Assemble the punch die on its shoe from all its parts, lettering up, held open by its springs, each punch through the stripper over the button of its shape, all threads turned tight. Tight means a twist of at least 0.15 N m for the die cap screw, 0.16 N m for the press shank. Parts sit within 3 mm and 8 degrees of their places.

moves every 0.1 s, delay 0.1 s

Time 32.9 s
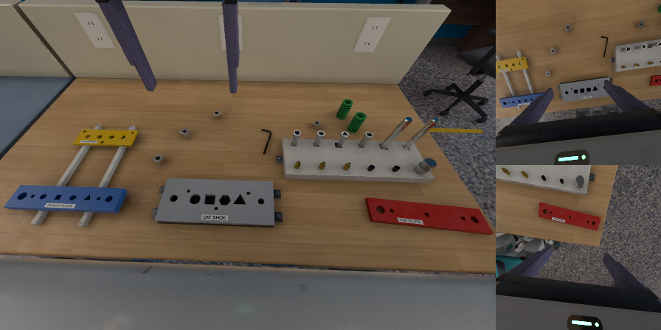C556 R620562265500600500600500497128e627500190 L479546321500600500600500497128e413491288

hold
B502500506
B507500520
B512500534
R499500502 B513500537
B509501527
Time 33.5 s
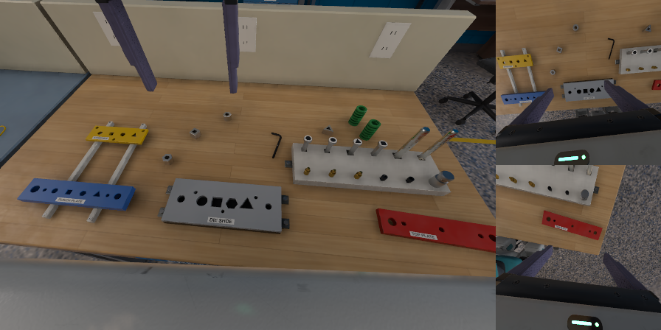C556 R620562265500600500600500497128e627500190 L479546321500600500600500497128e413491287

hold
hold
hold
hold
R500500500
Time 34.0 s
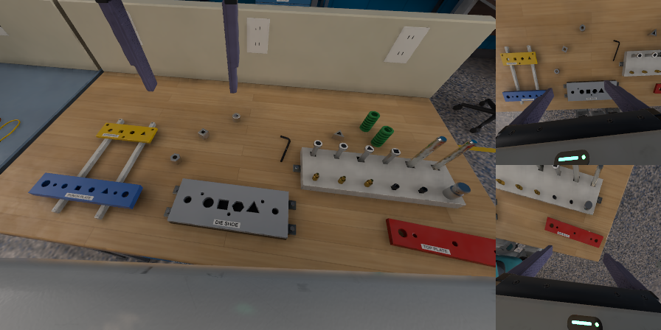C556 R620562265500600500600500497128e627500190 L479546321500600500600500497128e413491288

hold
hold
hold
L497505501500499500460
L493512501500497500460
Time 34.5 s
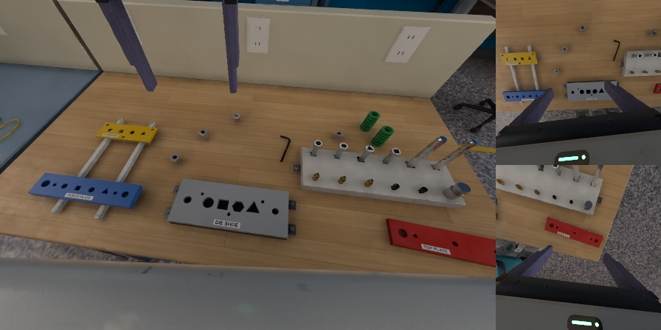C556 R620562265500600500600500497128e626500190 L479547321500600500600500498128e413491288

L487524503500494500460
L482534504500492500500
L477542505500490500460
L474546505500488500460e477519496
L473548505500488500460e477519494
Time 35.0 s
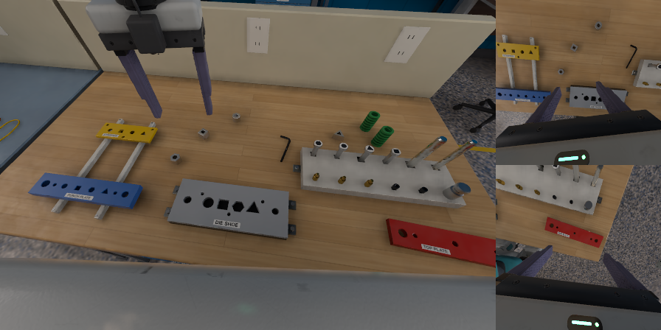C556 R620562265500600500600500497128e627500190 L468566323500600500599500515069e403500287

L473548505500488500477e480521495
L473548506500488500500e481523495
L474547506500489500500e484521495
L479544504500491500500e488517496
L484537503500493500500
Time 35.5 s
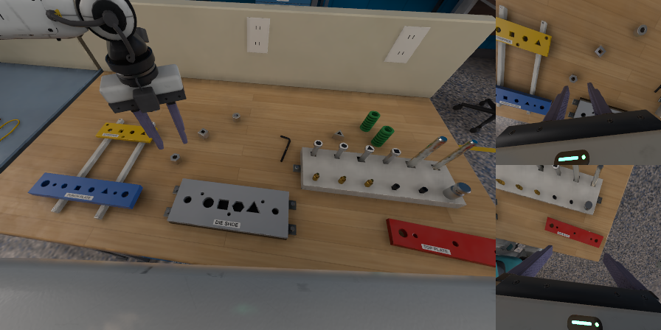C556 R620561265500600500600500497128e627500190 L455590326500600499594500534046e395509285

L491526502500496500500
L497517501
L499508500501499500500
L500502500
hold
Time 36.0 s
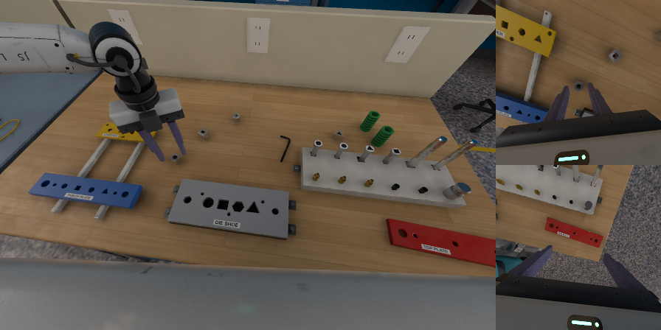C556 R620561265500600500600500497128e627500190 L452601326500600500592500539046e392515284

hold
L500504501
L501509501
L501511500
L500509500
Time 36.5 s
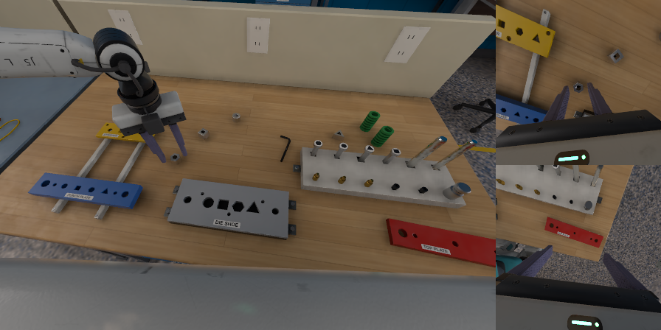C556 R620561265500600500600500497128e627500190 L452604326500600500592500539046e393516285

L500505501
L500502500
hold
L500500500500500500460
L500500500500500500460
L500500500500500500460
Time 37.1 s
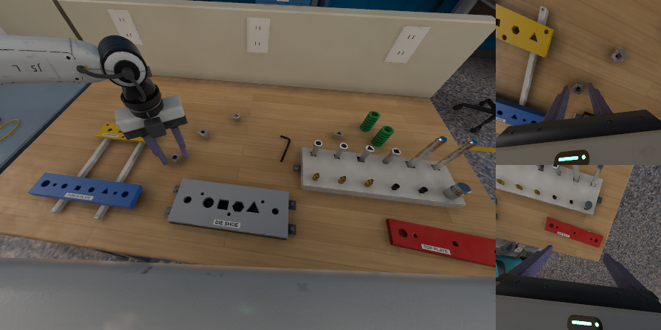C556 R620561265500600500600500497128e627500190 L452605327500600500592500539046e393517285

hold
L500500500500500500466
hold
hold
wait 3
L501493499500499500500
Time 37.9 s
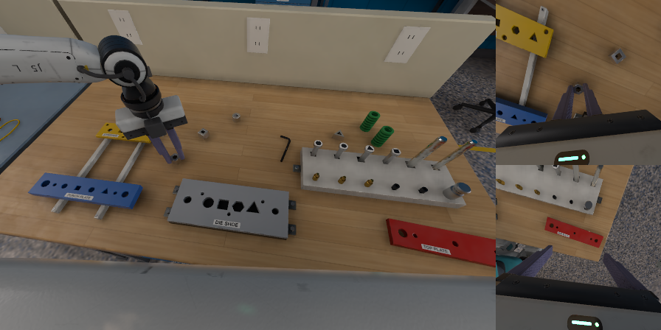C556 R620561265500600500600500497128e627500190 L452605327500600500592500539025e393517285

L503485497500497500500
L514479489500491500500
L527478479500483500500
L537481470499476500500e518482509
L544485465499472500500
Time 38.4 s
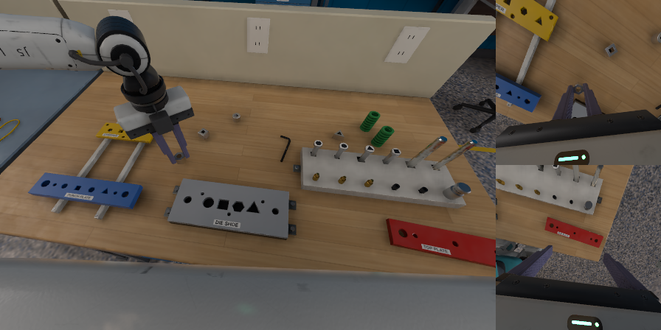C556 R620561265500600500600500497128e627500190 L463595318500600500580500561025e397511287

L546489463499469500500
L547492462500468499500
L547493462500468499500
L546494462499469499500e543482512
L539498468499474499500
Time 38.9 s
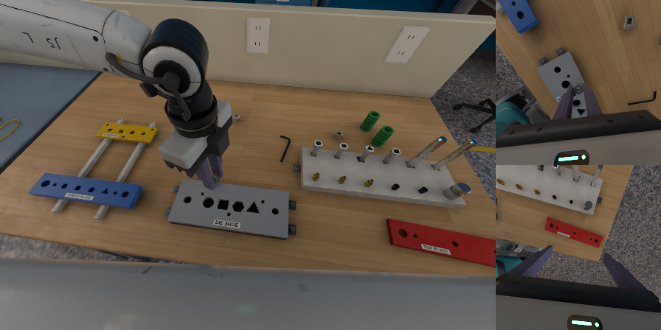C556 R620562265500600500600500497128e627500190 L486591299499600500538500593025e412504294

L530502476500480499500
L517509487500488499500
L506515495
L501514499
L500508500
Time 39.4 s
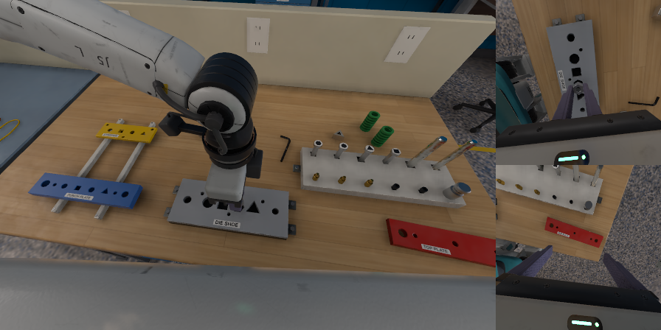C556 R620561265500600500600500497128e627500190 L497596290500600500514500599025e427501298

hold
L500501500
hold
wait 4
L501502501
L501504501
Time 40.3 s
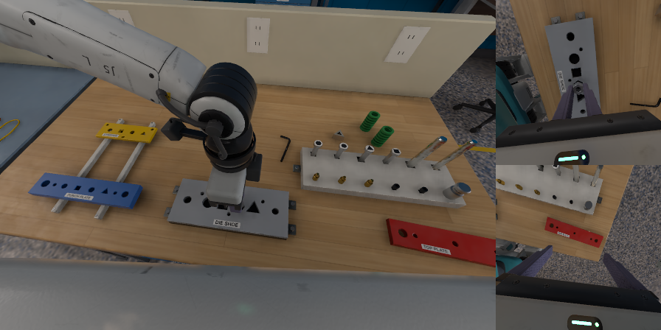C556 R620561265500600500600500497128e627500190 L497597290500600500514500599025e428502299

L501505501
L501506501
L500509500
L499511500
L499516500
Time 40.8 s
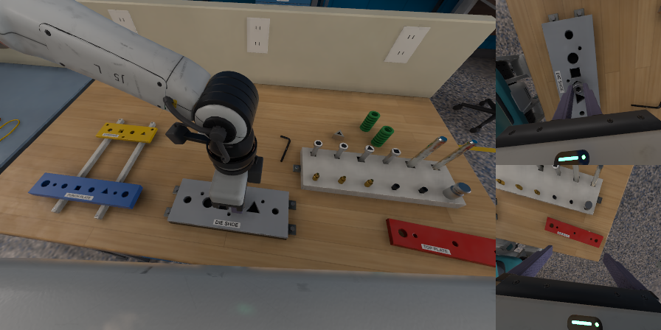C556 R620561265500600500600500497128e627500190 L498600291500600501514499599025e429503300

L499521500
hold
L498516499
hold
hold
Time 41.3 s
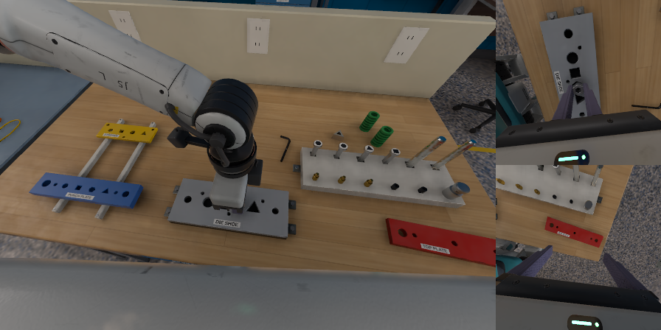C556 R620562265500600500600500497128e627500191 L498601292501600502514498599025e429504300

L499511499
L499506499
L499501499
L499497499
L499496500
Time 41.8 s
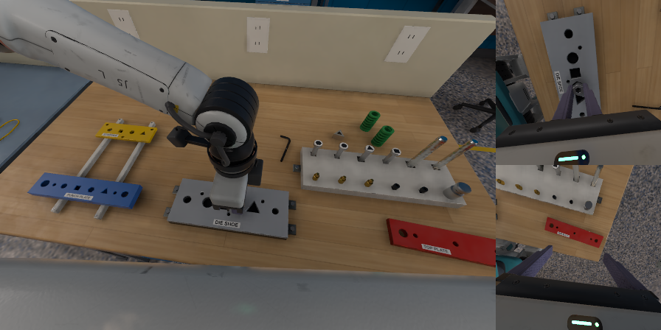C556 R620561265500600500600500497128e627500190 L498600291500600500514500599025e429504299

hold
hold
hold
L499500500
hold
L499502500
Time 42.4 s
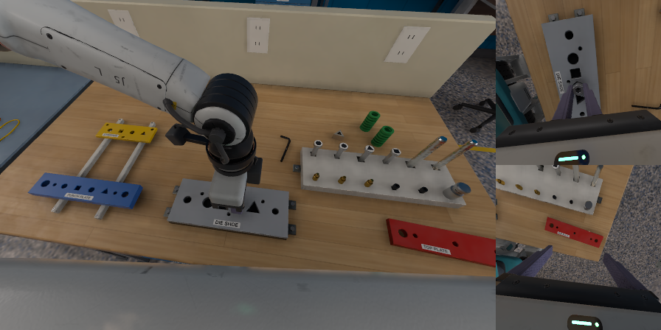C556 R620561265500600500600500497128e627500190 L497600291500600500514500599025e428504299

L499503500
L500504500
L500504500e502499500
hold
hold
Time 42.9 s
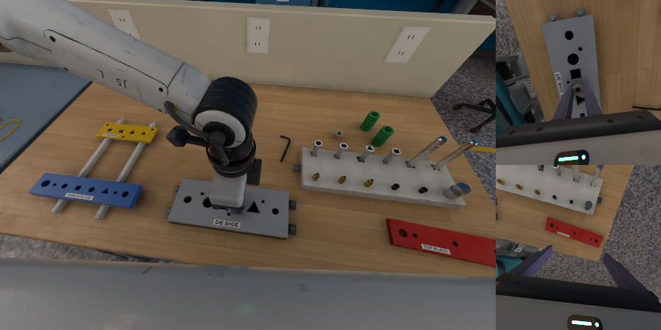C556 R620561265500600500600500497128e627500190 L497601291500600500514500599025e429504300

hold
L501504499
L502504498
hold
hold
hold
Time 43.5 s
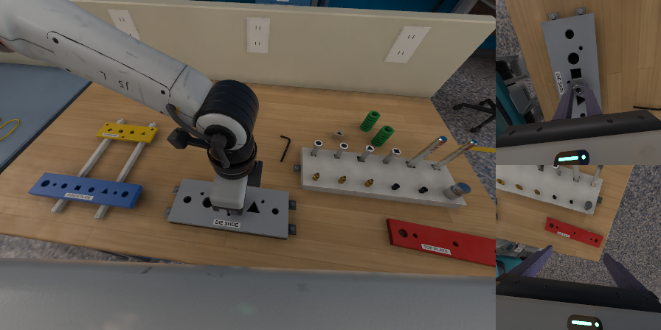C556 R620561265500600500600500497128e627500190 L497601290500600500514500599025e429504300

hold
L501502500499500500510
L501502500499500500507
hold
hold
hold
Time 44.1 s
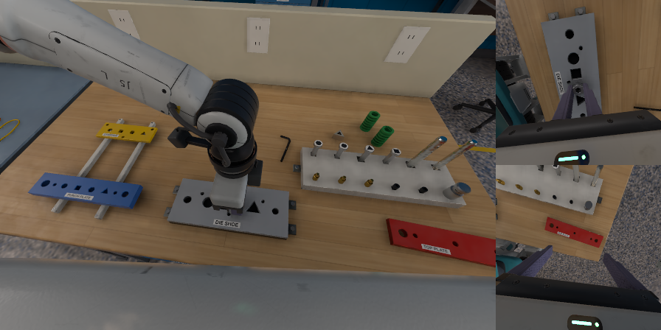C556 R620561265500600500600500497128e627500190 L497602291500600500514500599025e429504300

hold
hold
hold
L500499500
L500496500
L500494500
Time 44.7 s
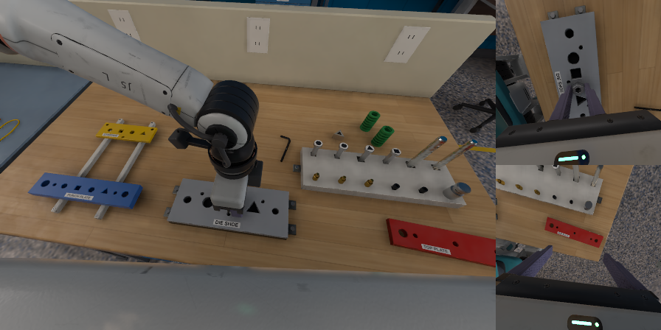C556 R620561265500600500600500497128e627500190 L498602290500600499514501599032e429504300

hold
hold
L499500500500499500469
hold
L500500500
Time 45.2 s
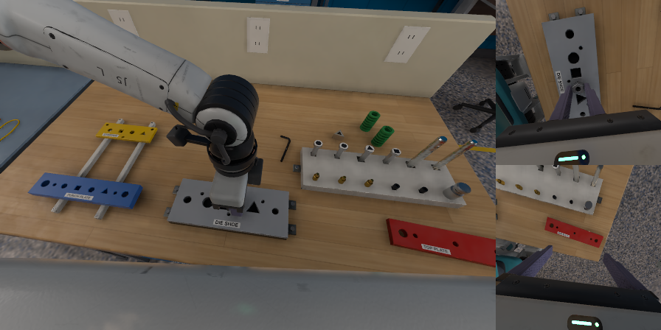C556 R620561265500600500600500497128e627500190 L498600290500600500513500599032e429504299

hold
hold
hold
L500505500
L500510500
L500515500
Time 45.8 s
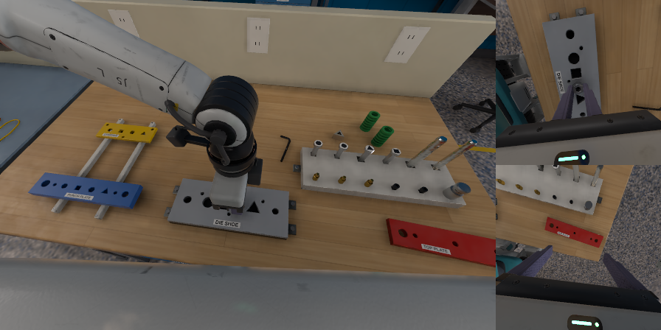C556 R620561265500600500600500497128e627500190 L497601291500600500513500599025e429504300

L500516499
L500514499
hold
hold
L500506499
L500500499
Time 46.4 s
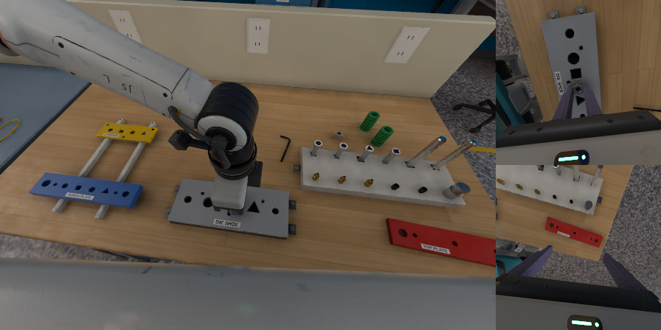C556 R620562265500600500600500497128e627500190 L498602291500600500513500599025e430505300

L500498499
hold
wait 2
L500498499500500500515
hold
hold
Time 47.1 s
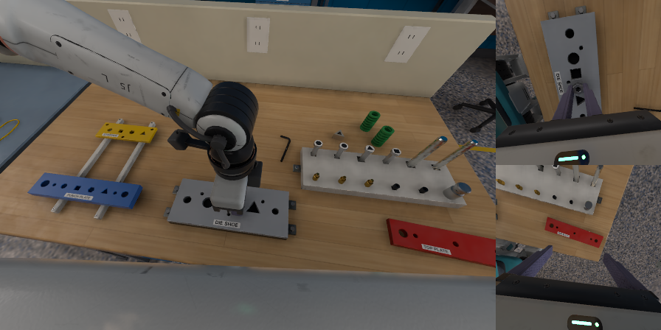C556 R620561265500600500600500497128e627499190 L497602290500600500513500599025e429505300

hold
hold
hold
hold
L500493501
L499486503500501500507
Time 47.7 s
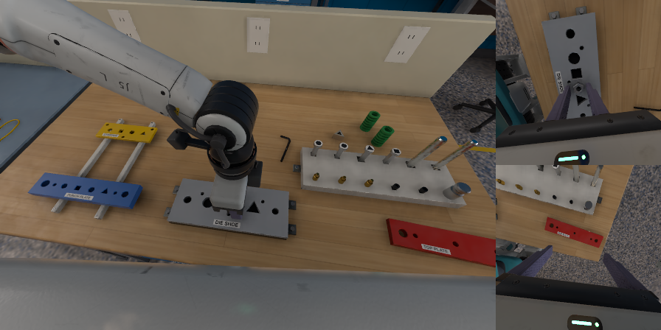C556 R620561265500600500600500497128e627500190 L497601290500600500513500599040e429504299

L495483510500503500500
L490483520500504500500
L484488535500507500500e478499494
L478494547500510500500e477505495
L475497551500511500500e477509496
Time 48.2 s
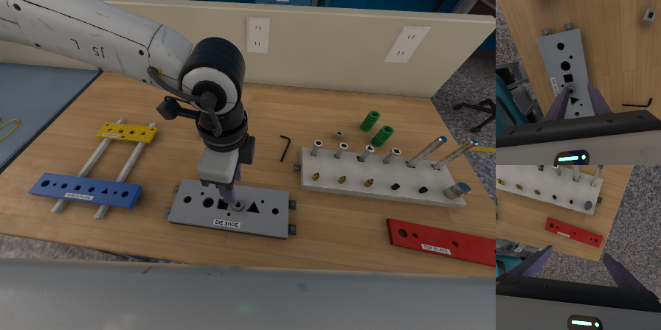C556 R620561265500600500600500497128e627500190 L492593302500600500522500598047e419503297

L475498553500512500500
L474501554501512501500
L474503554501512501500
L475505553501512500500
L476506552501512500500
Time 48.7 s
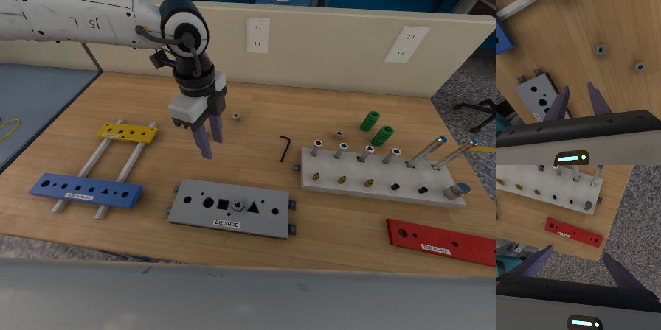C556 R620562265500600500600500497128e627500190 L479593329500600499541501591047e413509296

L479509546501510500500
L483512536501508501500
L491514521501505501500e507507504
L497513509
L500508503
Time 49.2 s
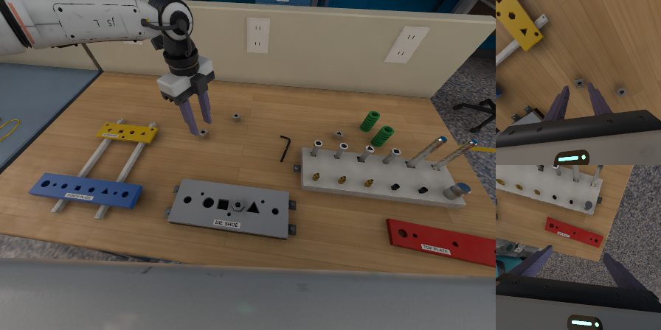C556 R620562265500600500600500497128e627500190 L468600350500600499555501583047e416517299

hold
hold
hold
L501505500
L501509499
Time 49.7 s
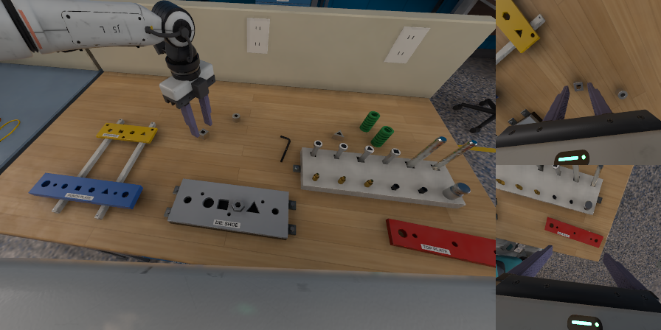C556 R620562265500600500600500497128e627500190 L468601351500600500555500583047e416518300

L501511499
L501510500
L501506500
hold
L500500500
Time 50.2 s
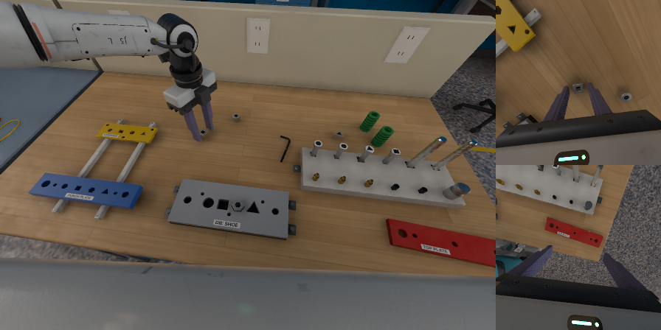C556 R620562265500600500600500497128e627500190 L469606350500600500555500583047e417520300

L500500500500500500460
L500500500500500500460
L500500500500500500460
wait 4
L500500500500500500468
hold
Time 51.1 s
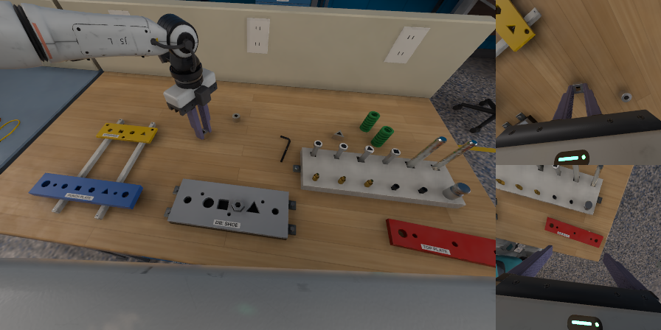C556 R620562265500600500600500497128e627500190 L469606350500600500555500583023e417520300

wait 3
L500493499
L501486495500499500500
L506481483500496500500
L511481469500493500500
L515483456500490500500
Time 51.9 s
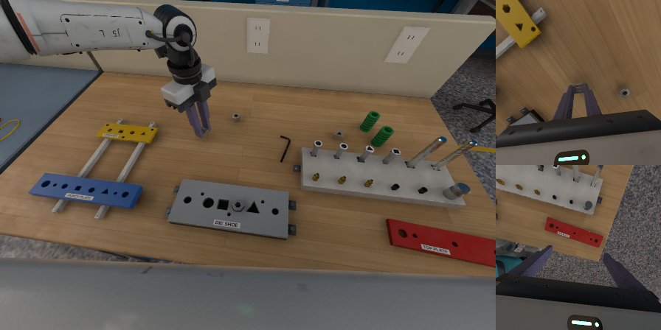C556 R620562265500600500600500497128e627500190 L471600345500600500552500586023e414515298

L518485447499489500500e491480491
L519488443499488500500e495480492
L519490442499487500500e499483494
L519492442499487499500e503486496
L519495442499487499500e508486498
